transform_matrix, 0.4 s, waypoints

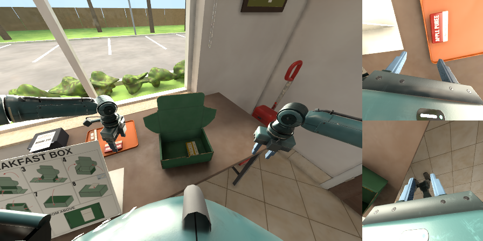R 423 -302 131, 0 1 -100, -33 -94 -1, 40. L 444 329 113, -1 11 -99, 100 4 0, 79. Base. Head 5 42. Camera 112 7 570, 74 6 -67, 8 -100 0
right matrix: 0.944 -0.331 0.001 0.423 -0.331 -0.944 0.007 -0.302 -0.001 -0.007 -1.000 0.131; gripper: 0.040
left matrix: -0.038 0.999 -0.008 0.444 0.993 0.038 0.108 0.329 0.108 -0.004 -0.994 0.113; gripper: 0.079
base: 0.000 0.000 0.000
head: 0.085 0.732

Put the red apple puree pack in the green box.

right matrix: 0.944 -0.331 0.002 0.423 -0.331 -0.944 0.007 -0.301 -0.001 -0.007 -1.000 0.131
left matrix: -0.425 0.903 -0.058 0.483 0.895 0.429 0.121 0.412 0.135 0.000 -0.991 0.093
